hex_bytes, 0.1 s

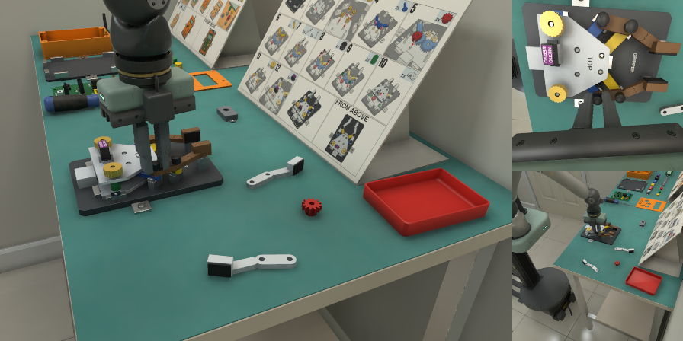R -132 312 530, 0 100 0, 83 0 56, 13. Camera 363, 1 52 85, 100 -3 0

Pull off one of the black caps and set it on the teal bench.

7FF80480084E8147FFFF6
